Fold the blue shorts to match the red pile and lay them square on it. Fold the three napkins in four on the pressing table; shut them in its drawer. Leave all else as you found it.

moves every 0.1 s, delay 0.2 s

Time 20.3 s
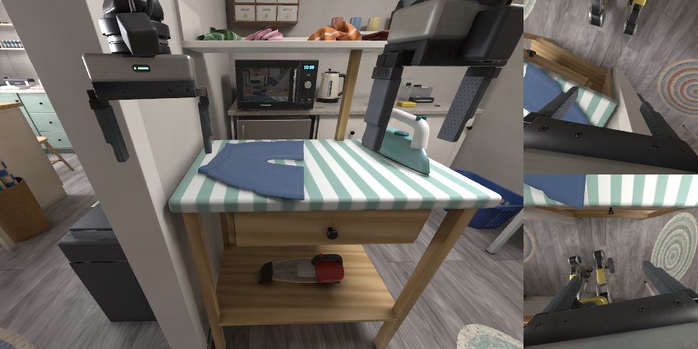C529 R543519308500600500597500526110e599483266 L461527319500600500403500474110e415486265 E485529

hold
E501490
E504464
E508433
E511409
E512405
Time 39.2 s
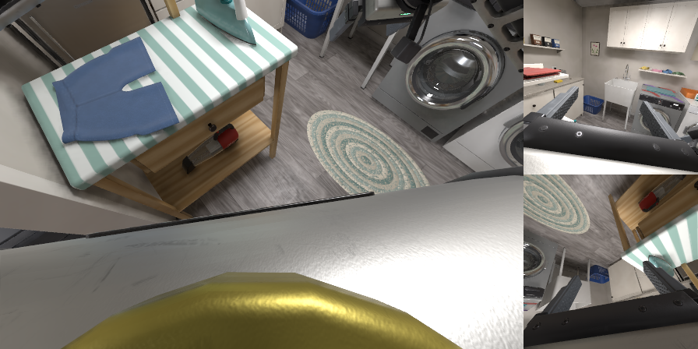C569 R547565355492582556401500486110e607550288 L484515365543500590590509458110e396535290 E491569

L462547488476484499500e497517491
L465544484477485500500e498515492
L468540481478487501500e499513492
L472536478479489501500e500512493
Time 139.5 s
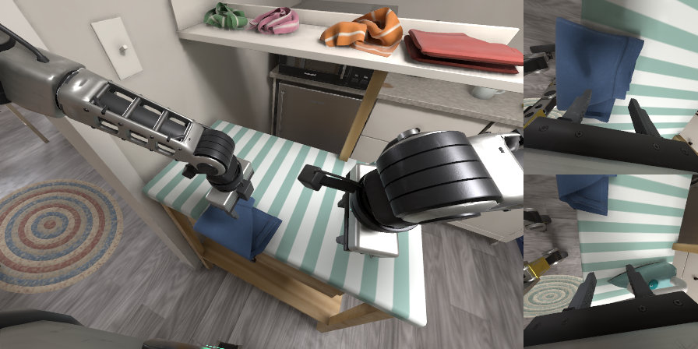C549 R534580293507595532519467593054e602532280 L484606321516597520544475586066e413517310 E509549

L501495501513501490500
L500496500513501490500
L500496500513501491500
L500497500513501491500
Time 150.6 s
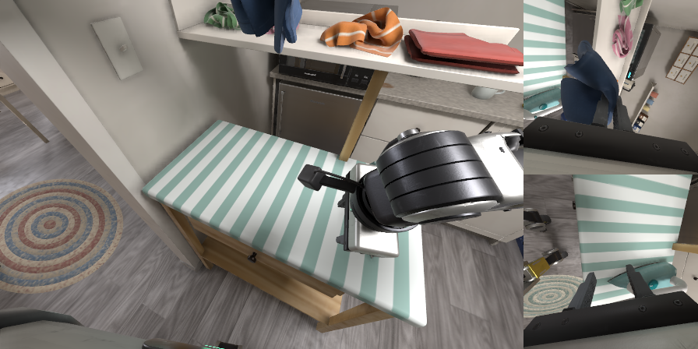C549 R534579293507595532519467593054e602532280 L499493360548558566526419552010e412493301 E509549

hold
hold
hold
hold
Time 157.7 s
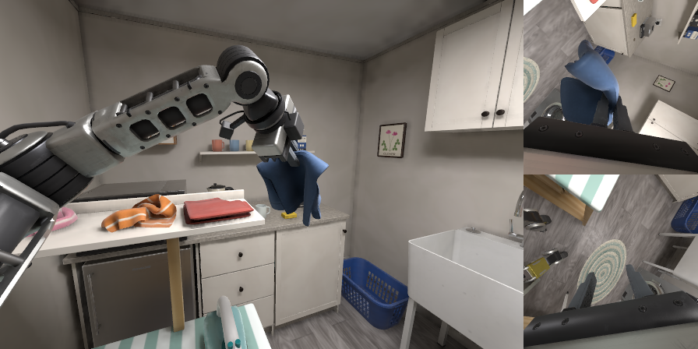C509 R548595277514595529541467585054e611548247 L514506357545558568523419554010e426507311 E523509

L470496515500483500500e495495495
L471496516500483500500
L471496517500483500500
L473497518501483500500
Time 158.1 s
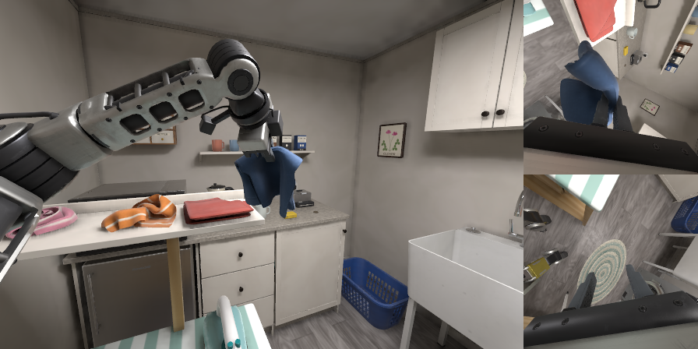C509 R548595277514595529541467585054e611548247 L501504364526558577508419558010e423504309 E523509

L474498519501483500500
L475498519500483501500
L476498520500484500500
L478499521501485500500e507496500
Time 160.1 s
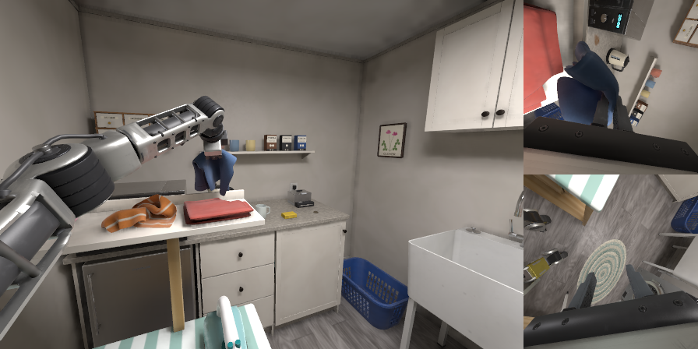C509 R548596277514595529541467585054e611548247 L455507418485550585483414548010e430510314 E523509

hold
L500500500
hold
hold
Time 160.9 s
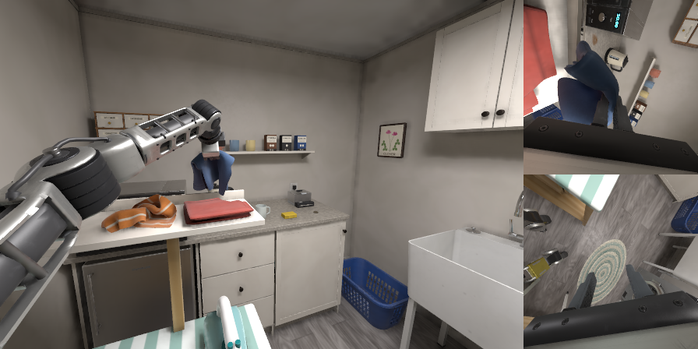C509 R548596277514595529541467585054e611548247 L454508420485550586483413547010e432511315 E523509

hold
L499502499
L498505498500498501500
L495509497500497501500
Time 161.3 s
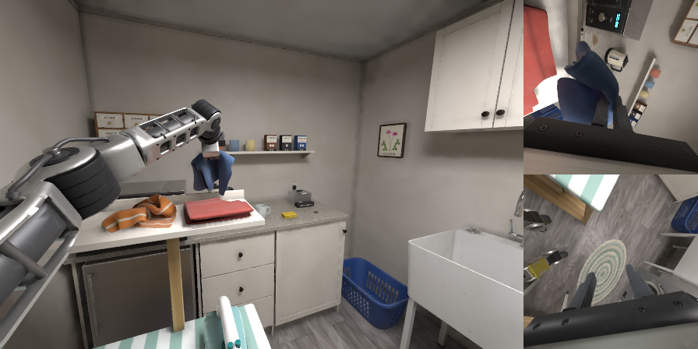C509 R548596277514595529541467585054e611548247 L454508420485549586483413547010e432511315 E523509

L495511496500497500500
L494512495500496500500
L496513495500496500500
L498512495500497500500
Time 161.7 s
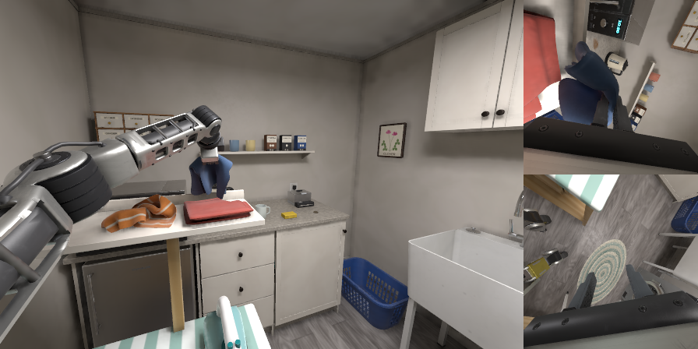C509 R548596277514595529541467585054e611548247 L452512419481549585482413546010e429512315 E523509

L499512494
L501511492
L502511491
L504510489
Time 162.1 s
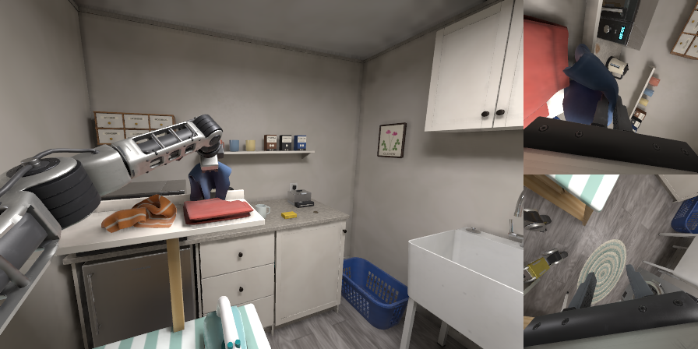C509 R548596277514595529541467585054e611548247 L451517416478549584480413546010e424515315 E523509

L506510488e490500495
L506509488
L507507488
L506505490
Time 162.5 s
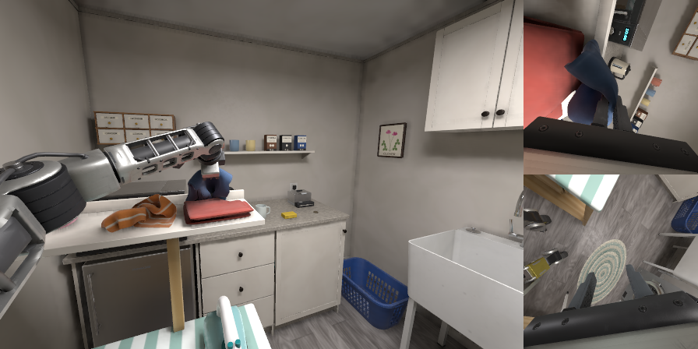C509 R548595277514595529541467585054e611548247 L453522411478549584480413546010e420516314 E523509

L504503493
L502502496
hold
hold
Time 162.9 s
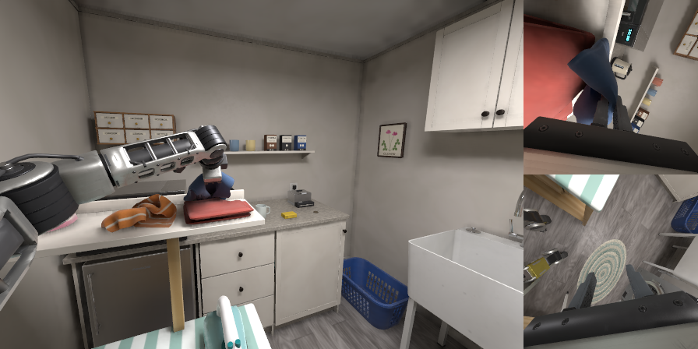C509 R548595277514595529541467585054e611548247 L455524408478549584480413546010e418516313 E523509

hold
L501500499501500500500
L502501496
L503503494502500501500
L503504492503500501500
L503505490503500501500
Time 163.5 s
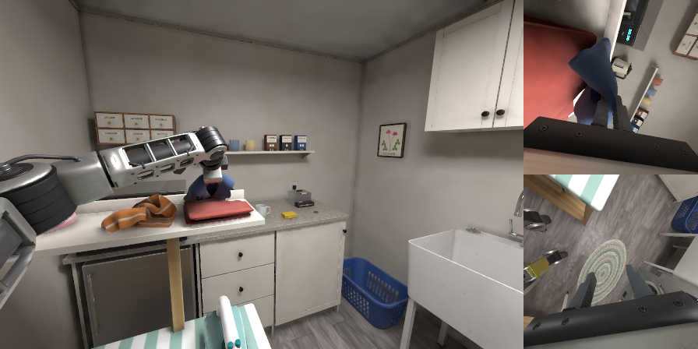C509 R548595277514595529541467585054e611548247 L456524407478549585480413545010e417516313 E523509

L504504489503500502500
L504504489503500502500
L504504490503500501500
L504504490503500501500
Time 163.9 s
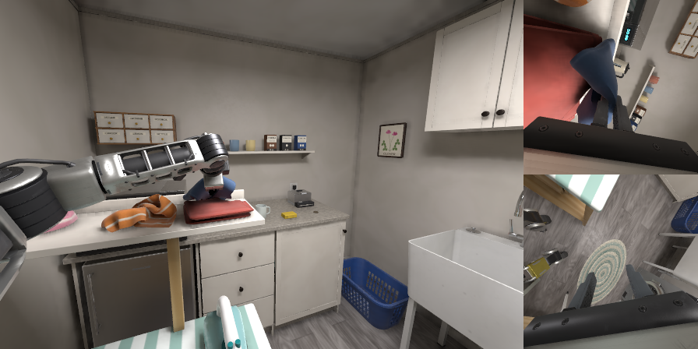C509 R548595277514595529541467585054e611548247 L457526403477544587482410541010e414517312 E523509

L504505490503500501500
L504505490503500501500
L504504491503500501500
L503503493502500501500
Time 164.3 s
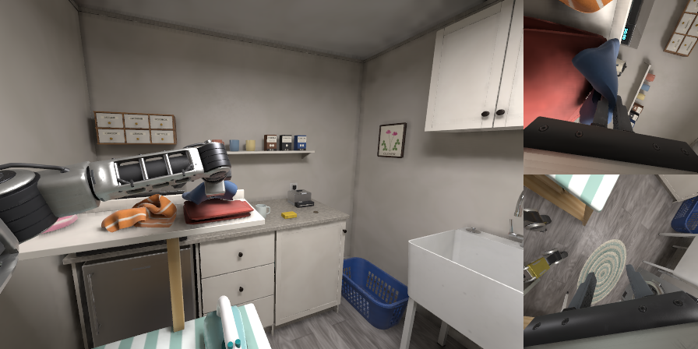C509 R548595277514595529541467585054e611548247 L459528398477539589484408536010e412519311 E523509

L502502495501499501500
hold
hold
hold
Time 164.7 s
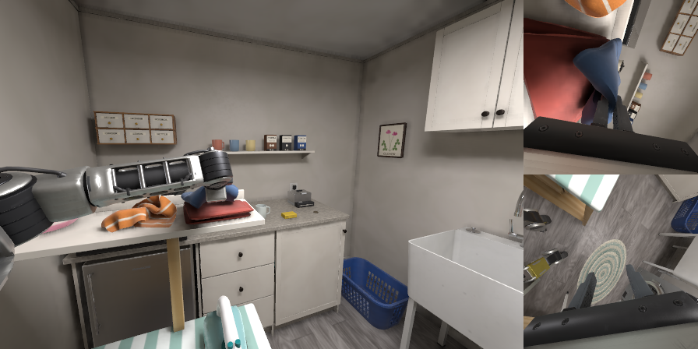C509 R548595277514595529541467585054e611548247 L460530395476536590485407533010e411519311 E523509

hold
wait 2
L499493503
L497486506498500499500
L497478507496501498500
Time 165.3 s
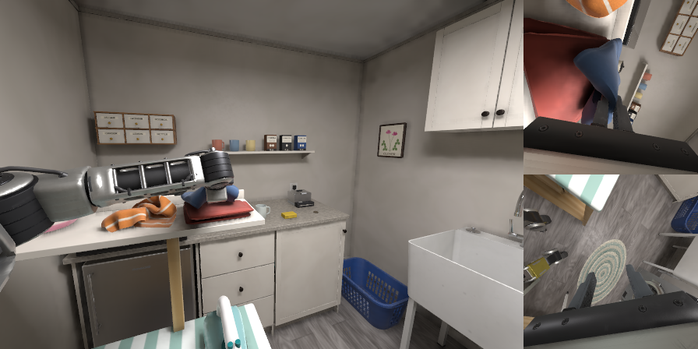C509 R548595277514595529541467585054e611548247 L460529395475536590485407533010e411519311 E523509

L498472506496501498500e508485498
L499468503495500498500
L501467498494500497500
L504467489493500497500
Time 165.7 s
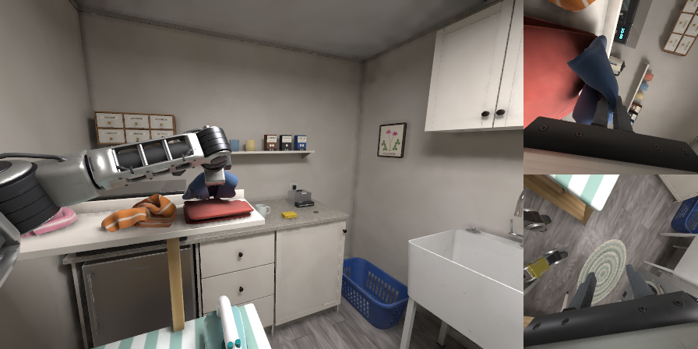C509 R548595277514595529541467585054e611548247 L459519398477542588483409539010e414515310 E523509

L507469479493500497500
L510480473493502497500
L513492471493505498500
L515501470492508498500
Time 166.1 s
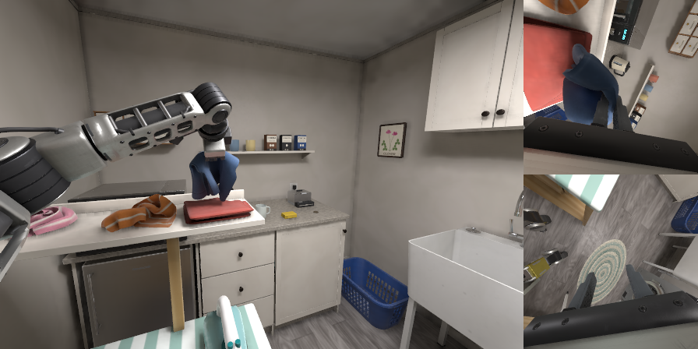C509 R548595277514595529541467585054e611548247 L461505392480552583479415548010e418508309 E523509

L517504467492510498500
L519506464492511498500e492497494
L520507463491510498500e494496494
L521508463491510498500
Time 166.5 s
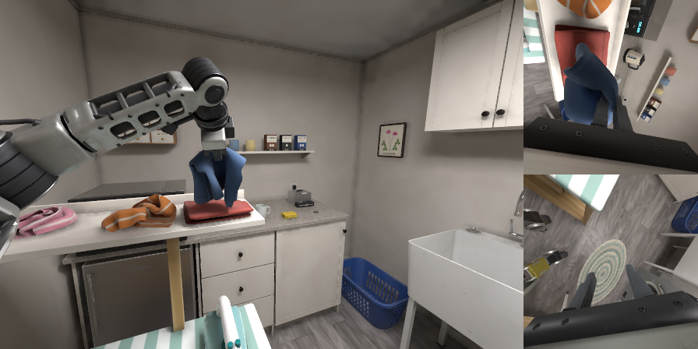C509 R548595277514595529541467585054e611548247 L469506377492562578484422560010e416507307 E523509

L521509463491511498500
L519510465491511498500
L516511467492510498500
L514513470492508499500
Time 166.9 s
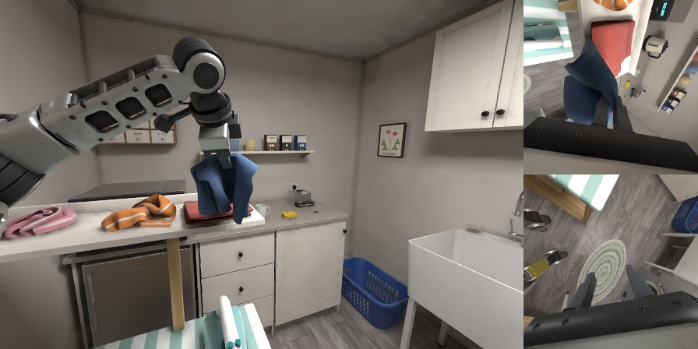C509 R548595277514595529541467585054e611548247 L477509361506571570493431572010e414506305 E523509

L513516471492507500500
L512520473492507501500
L510525474492506501500e496504500
L509529474491506500500e494506500
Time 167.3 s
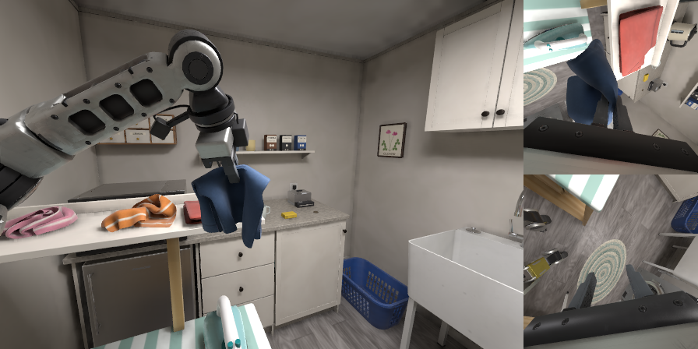C509 R548595277514595529541467585054e611548247 L484516347515579560502439580010e413507306 E523509

L508532475492506500500e494509502
L507533478493506500500e495511503
L506531481493505500500e495510503
L504524485494504500500
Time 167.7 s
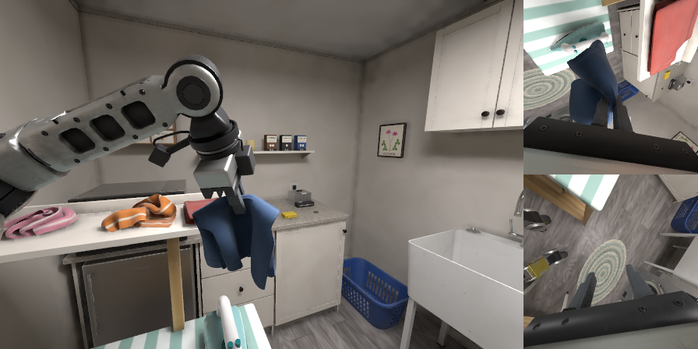C509 R548595277514595529541467585054e611548247 L488529336519585549510449586010e411510306 E523509

L502517490496503501500
L501509495
hold
hold
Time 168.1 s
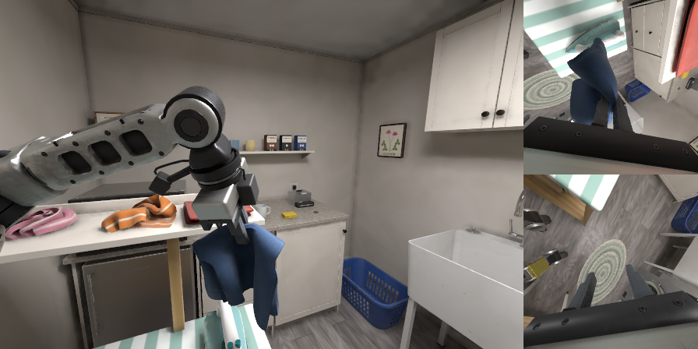C509 R548596277514595529541467585054e611548247 L489539331521589541515456588010e409514307 E523509

hold
hold
hold
hold
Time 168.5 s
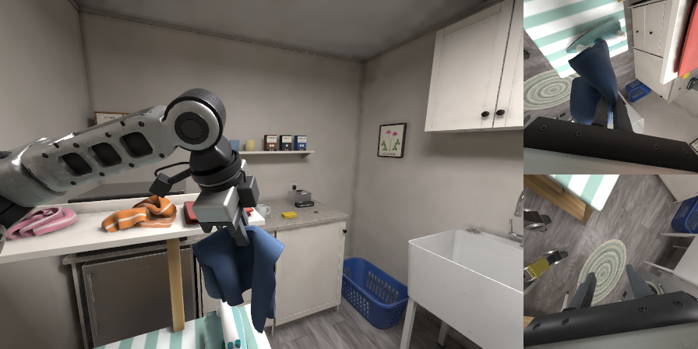C509 R548596277514595529541467585054e611548247 L489540331521589541515456589010e409514307 E523509

B500500506
B500500517
B500500530
L498500500 B500500543
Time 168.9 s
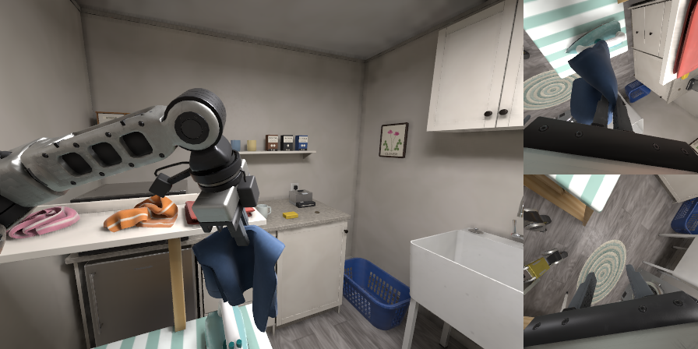C509 R548596277514595529541467585054e611548246 L489539331521589541515456588010e410514308 E523509

B500500554
R499500501 B500500562
B500500568
B500500572
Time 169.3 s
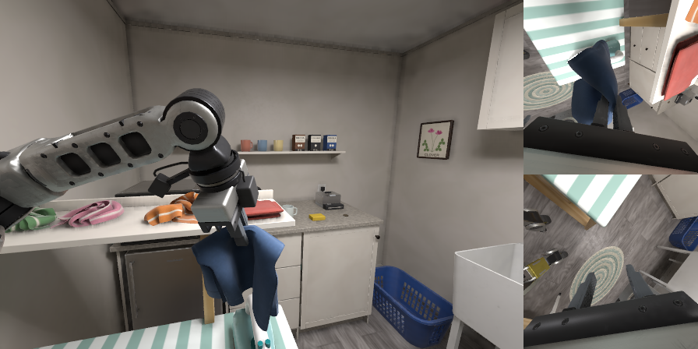C509 R548596277514595529541467585054e611548244 L489539331521589541515456588010e411514309 E523509

B500500574
B500500572
B500500567
B500500560
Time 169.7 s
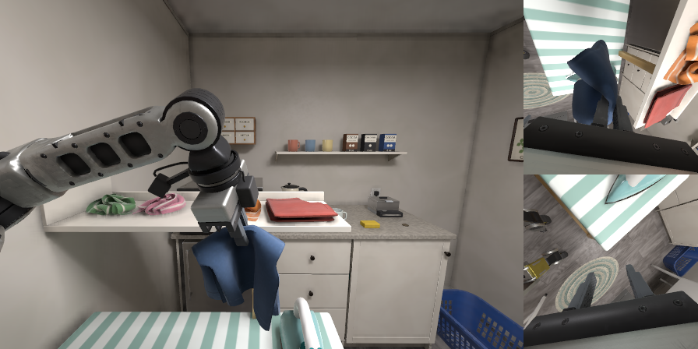C509 R548596277514595529541467585054e611548244 L489540331521589541515456588010e412514310 E523509

B500500551
B500500540
B500500527
R501500499 B500500514
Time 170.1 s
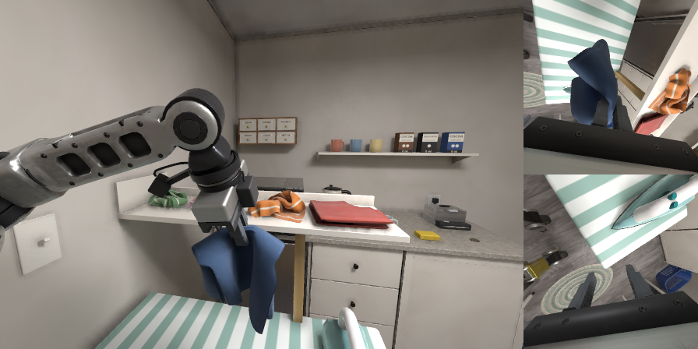C509 R548596277514595529541467585054e611548246 L489540331521589541515456588010e411514309 E523509

L502499500
hold
hold
L499500500
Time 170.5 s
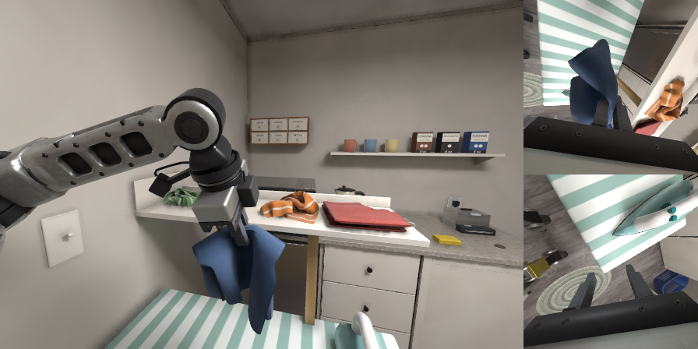C509 R548596277514595529541467585054e611548247 L489539331521589541515456588010e409514307 E523509

hold
hold
hold
hold
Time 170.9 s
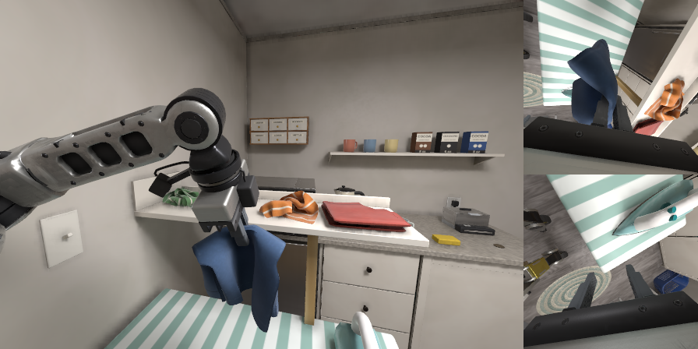C509 R548596277514595529541467585054e611548247 L489539331521589541515456588010e409514307 E523509

E497506
E488528
E476555
E469574
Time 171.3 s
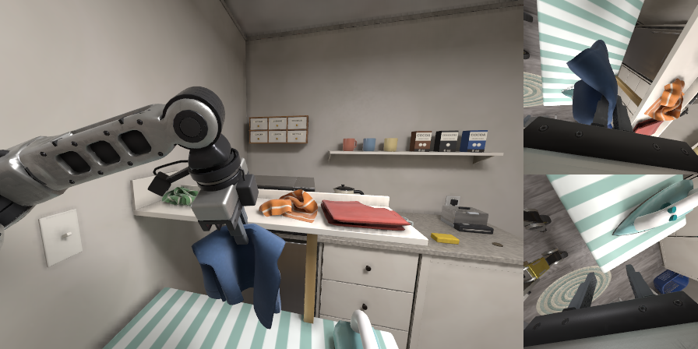C509 R547595277514595529540467585054e611548248 L488539331520589541514456589010e409514307 E522510

E470570
E480546
hold
hold
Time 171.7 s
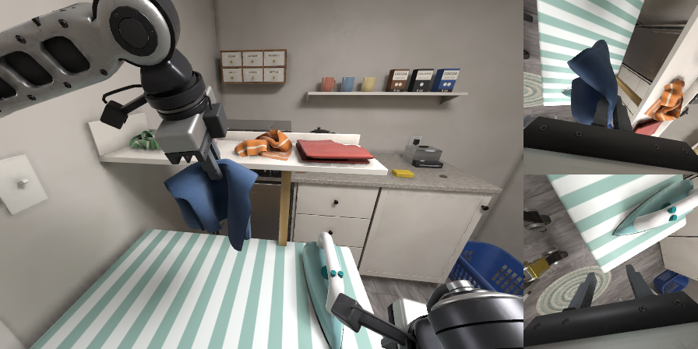C526 R541588284510595531530467590054e607541262 L476532330515589543503456590010e400507297 E515526

hold
hold
hold
hold
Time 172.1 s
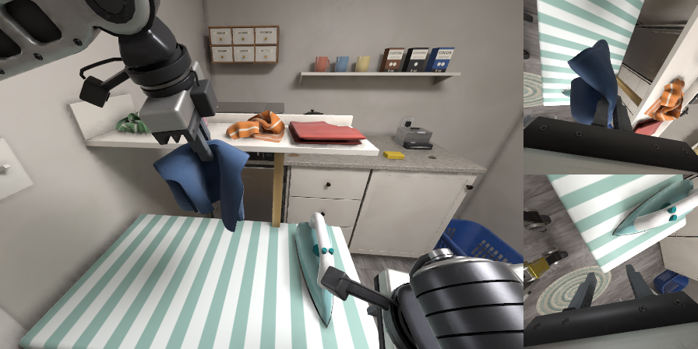C528 R540587285510595531528467590054e606540265 L474531330514589544501456590010e398506295 E514529

hold
hold
hold
hold
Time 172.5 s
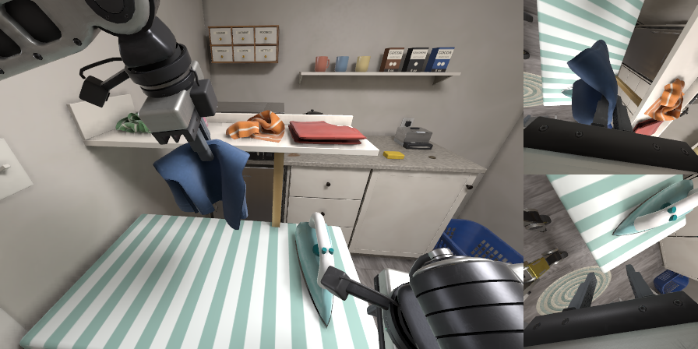C528 R540587285510595531528467590054e606540265 L474531330514589544501456590010e398506295 E514529

hold
hold
hold
hold
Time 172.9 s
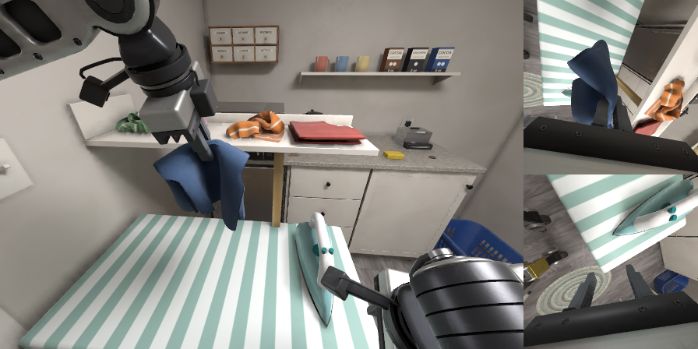C528 R540587285510595531528467590054e606540265 L474531330514589544501456590010e398506295 E514529

hold
hold
hold
hold
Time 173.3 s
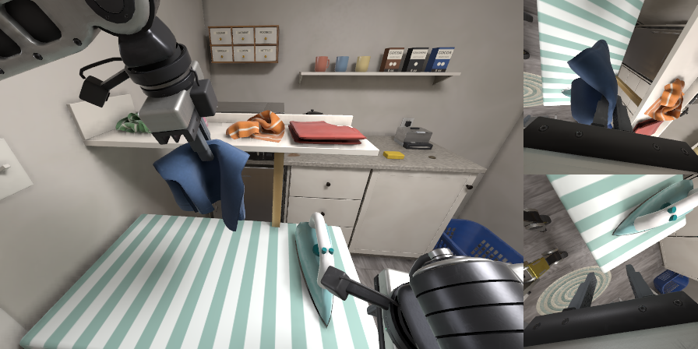C528 R540587285510595531528467590054e606540265 L474531330514589544501456590010e398506295 E514529

hold
hold
hold
hold
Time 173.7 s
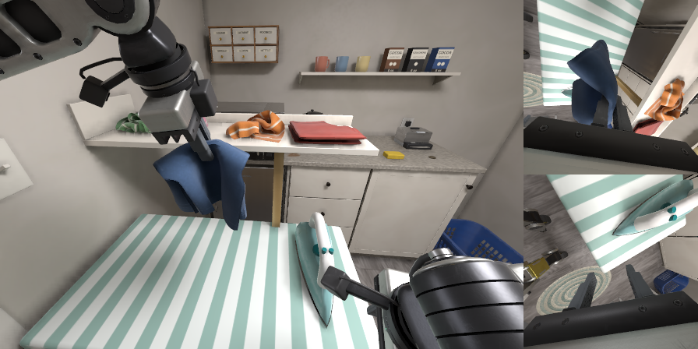C528 R540587285510595531528467590054e606540265 L474531330514589544501456590010e398506295 E514529

hold
hold
hold
hold
hold
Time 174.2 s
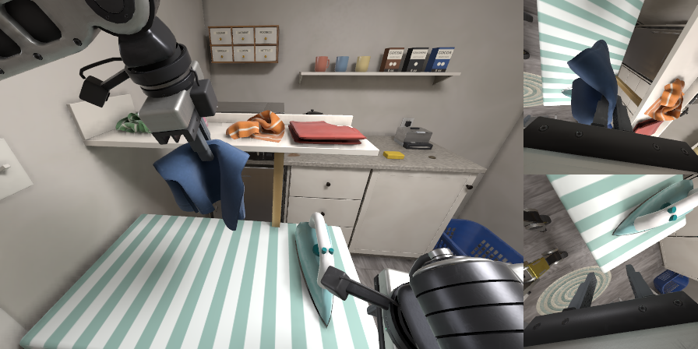C528 R540587285510595531528467590054e606540265 L474531330514589544501456590010e398506295 E514529

hold
hold
hold
hold
hold
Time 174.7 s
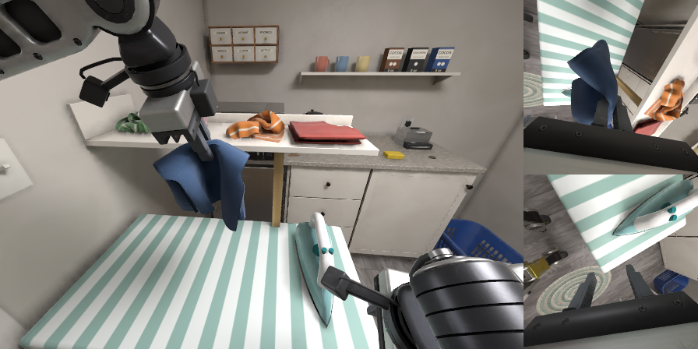C528 R540587285510595531528467590054e606540265 L474531330514589544501456590010e398506295 E514529

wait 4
R497497503501499502500 L500503500
R494494507501497504503 L499508499
R490492511502495507500 L498513499
R487489514502493509504 L498516498
R485487516502492511500 L499519498
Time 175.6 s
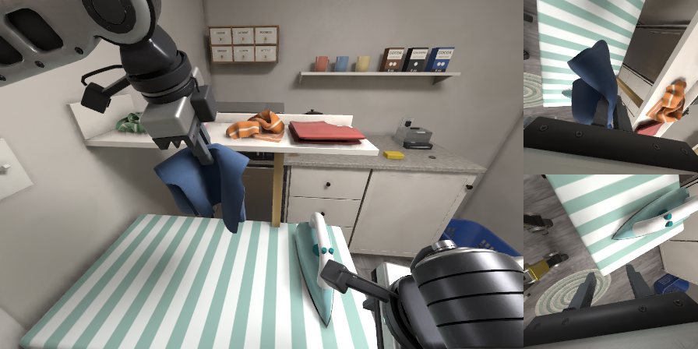C528 R538585287505594532526467591057e607540265 L473534329514589544501456590010e398506295 E514529

R483487518503492512500 L498521498
R482487518503491512500 L498522498
R482486519503491511503 L498522498
R481486520503492512500 L498522498
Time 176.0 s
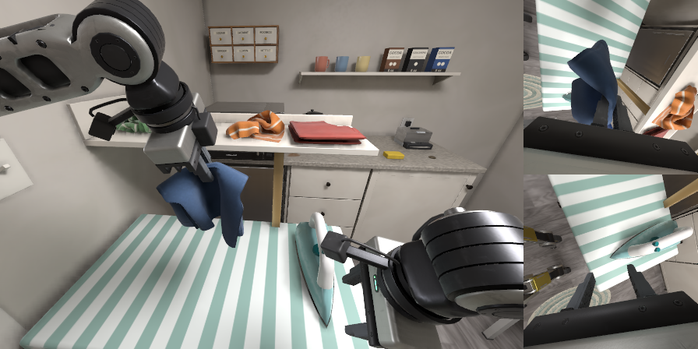C528 R531580294485592535521468592058e609540262 L472542329514589544501456590010e395510295 E514529

R480486520502493513500 L498523498
R480487519501493513500 L498523498
R480487520500494513503 L497522498e495506497
R479487521499494513500 L497522497
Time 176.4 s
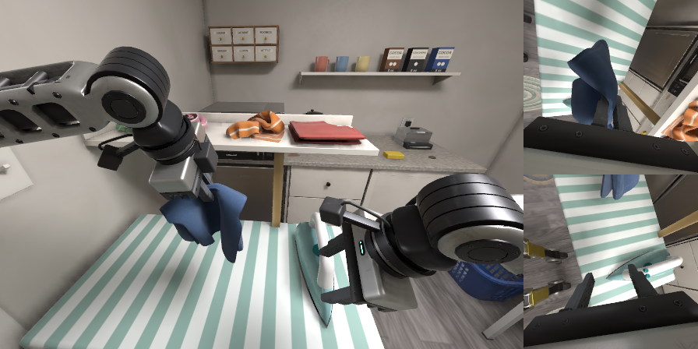C528 R522574303464586535515468594061e609542262 L472553328514589544502456590010e393515295 E514529

R479487520498494513500 L498522498
R480488519498494513500 L498522498
R482490518499495512500 L498520498
R486492514500496509500 L498515498
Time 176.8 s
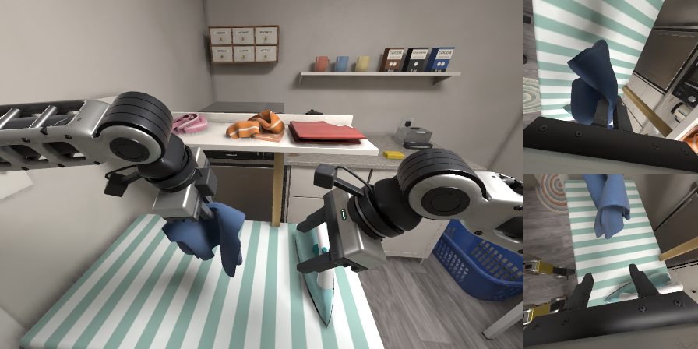C528 R513568312445578529512473596064e606545265 L471563327514589543501456590010e391518294 E514529

R490494510500497506503 L499511499
R495496506 L500505499
R499500501500500501500
hold
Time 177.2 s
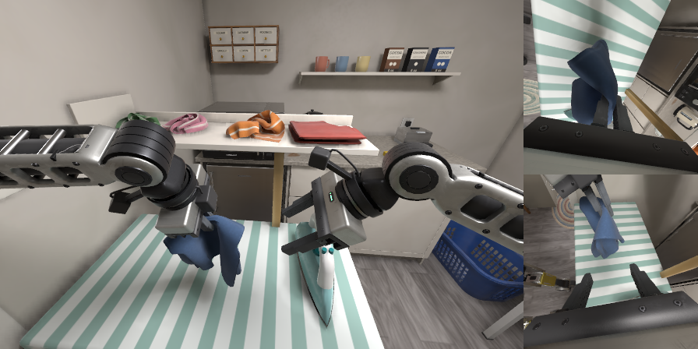C528 R507565318434571525509475596067e602548268 L470569326514589543501456590010e390521294 E514529

R500500500
hold
R500500500
L500500500
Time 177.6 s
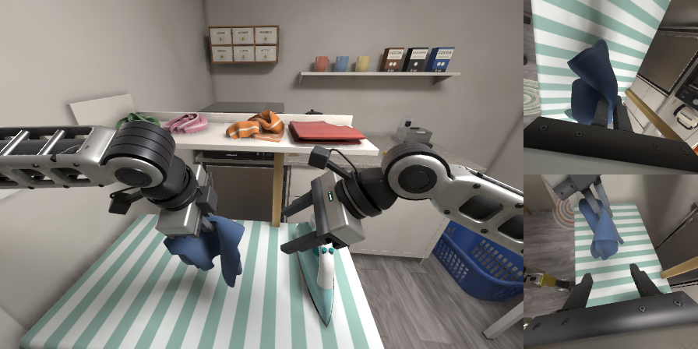C528 R507565318434571525510475596067e602548268 L470569326514589543501456590010e390521294 E514529

hold
hold
hold
hold
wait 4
